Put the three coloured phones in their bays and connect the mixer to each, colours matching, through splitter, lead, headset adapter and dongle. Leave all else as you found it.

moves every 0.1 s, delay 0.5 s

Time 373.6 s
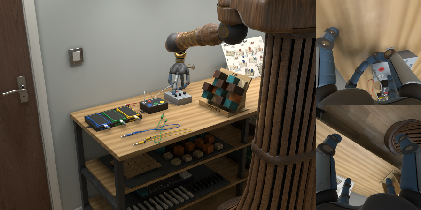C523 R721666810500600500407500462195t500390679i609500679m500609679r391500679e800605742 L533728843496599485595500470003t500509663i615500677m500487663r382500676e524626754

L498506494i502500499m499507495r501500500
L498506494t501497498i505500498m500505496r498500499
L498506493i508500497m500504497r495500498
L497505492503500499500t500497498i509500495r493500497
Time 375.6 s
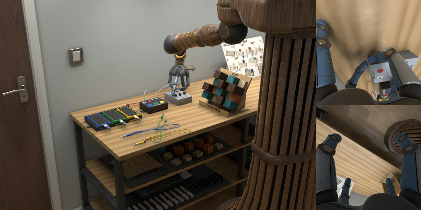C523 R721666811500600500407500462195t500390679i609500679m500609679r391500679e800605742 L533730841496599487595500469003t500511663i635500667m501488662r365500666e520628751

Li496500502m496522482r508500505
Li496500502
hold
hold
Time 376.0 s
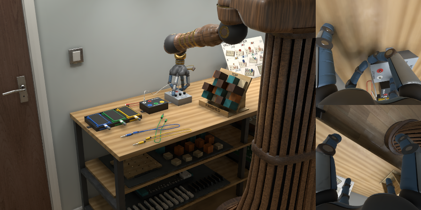C523 R721666811500600500407500462195t500390679i609500679m500609679r391500679e800605742 L533729841496599486595500469003t500511663i624500673m501488663r370500669e521628751

hold
L498500498
L498500499
L499499500
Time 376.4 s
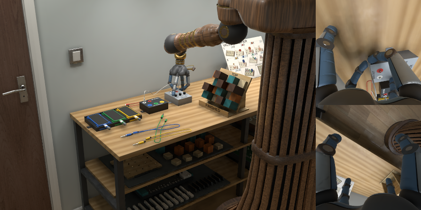C523 R721666811500600500407500462195t500390679i609500679m500609679r391500679e800605742 L533729841496599486595500469003t500511663i619500676m501488663r370500670e521628752

L499497501t501483485r508500505
L499493501
L500489501
L500483500t501487489i498500500m501517487r504500502
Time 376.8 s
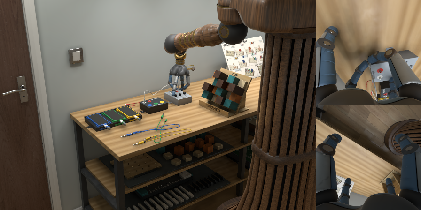C523 R721666810500600500407500462195t500390679i609500679m500609679r391500679e800605742 L533729841495599486595500469003t500511664i617500677m501488663r371500670e521628752

L499480498501500499500t501490492i496500501m501512492r503500501
L495481491502497497500t501492493i498500501m501510493e483493491
L489484482502494493500r502500501e473496481
L481490471504492489500t501491492i502500500m501511492r503500501e461504464
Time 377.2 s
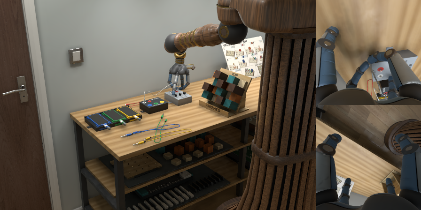C523 R721666811500600500407500462195t500390679i609500679m500609679r391500679e800605742 L533727842496599486595500470003t500510663i616500677m498488663r377500674e522627752

L475495463505489486500t500489490i502500499m501514489
L476499463504489485500t500487489m501517487
L480502469503491487500t500486487m501519485r501500500
L489505480502494492500t501484486m502521483
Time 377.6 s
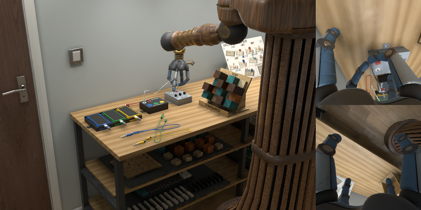C523 R721666811500600500407500462195t500390679i609500679m500609679r391500679e800605742 L532720840499599488596498472003t500511663i613500678m498488663r381500676e516624749

L495506490501497496500t500485486m502520483r501500500
L498505496t500486488i499500500m502518486
L499503498t500490491i497500501m502513491r503500501
L500501499t500491493i498500501m502510493r502500501
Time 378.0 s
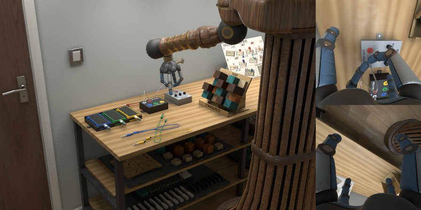C523 R721666810500600500407500462195t500390679i609500679m500609679r391500679e800605742 L522718826519598496597480486003t500510663i615500677m498488663r384500677e497628729

Li500501500r500500501
L499500498i501500500r499500500
hold
hold
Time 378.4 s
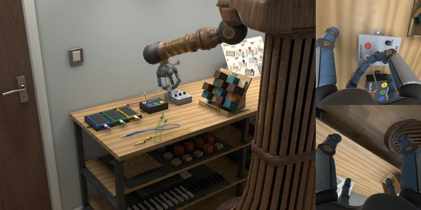C523 R721666811500600500407500462195t500390679i609500679m500609679r391500679e800605742 L520720823525597498596475490003t500510663i615500677m498488663r385500677e494633721

hold
hold
hold
hold
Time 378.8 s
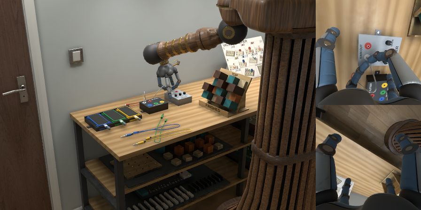C523 R721666810500600500407500462195t500390679i609500679m500609679r391500679e800605742 L520720822525597498596475490003t500510663i614500678m498488663r386500678e494633721

L500499499496496499500
L500499500492491497500i501500499m503510493r499500499e509496517
L500500501490489496500
L499500501489488496500t500490491m503512491
L499499501489488496500t500488489m502514489
L499499501489488497500t500487488m501517487
L499500500490489497500t500485487m501519485
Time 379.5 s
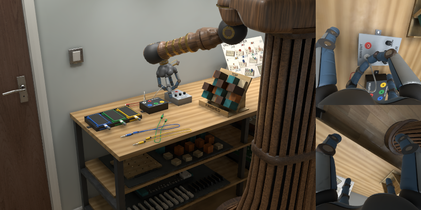C523 R721666810500600500407500462195t500390679i609500679m500609679r391500679e800605742 L520720822526596495596474495003t500510663i614500678m498488663r386500678e495633722

L500500499492491498500t500484485m501521483
L500500499496495499500t500483485m501522482
hold
L499499498500500500500t500485486m501520484
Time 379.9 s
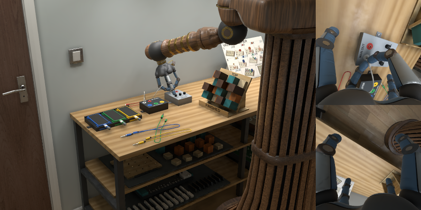C523 R721666811500600500407500462195t500390679i609500679m500609679r391500679e800606742 L520721823534593485593469518003t500510663i615500677m500488663r385500677e500632730

Lt500488489i498500501m501515489r502500501
Lt500491492m501510493
Lr501500501
Li500500501
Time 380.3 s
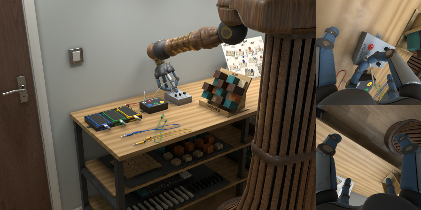C523 R721666811500600500407500462195t500390679i609500679m500609679r391500679e800606742 L521721823539590480590469531003t500510664i615500677m500488663r385500677e505632736

Li501500500m500510493r499500500
hold
hold
hold
L499501497507498501500
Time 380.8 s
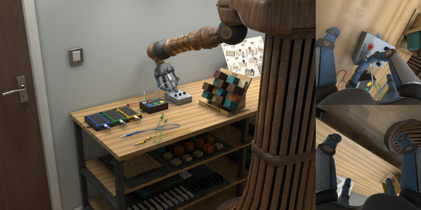C523 R721666810500600500407500462195t500390679i609500679m500609679r391500679e800606742 L521721823538590479590469531003t500510663i614500678m501488663r386500678e505632737

L499502495512496502500e476509465
L499502494510496501500m499511493e482506475
L499501497t500489490i501500499m498513490
L500502499t500490491i500500499m498512492
L501503500t500491492m499510493
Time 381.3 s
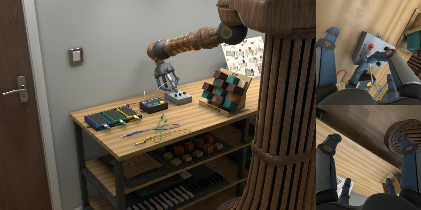C523 R721666810500600500407500462195t500390679i609500679m500609679r391500679e800606742 L521721823538590479590469531003t500510663i615500678m501488663r385500677e505632737

Lm499511493
Lt500489491i501500500m499514491
Lt500488490m499516489
Lt500486489m499518487
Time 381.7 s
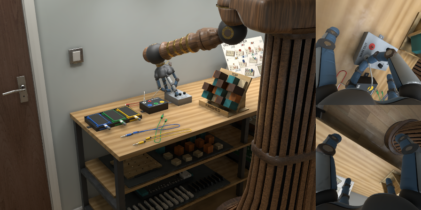C523 R721666810500600500407500462195t500390679i609500679m500609679r391500679e800605742 L520722822537593493589467531003t500510663i615500677m501488663r385500677e497634725

Lt500484486m499521483
L499502498m499522482
L498502498501500500500
L498502498
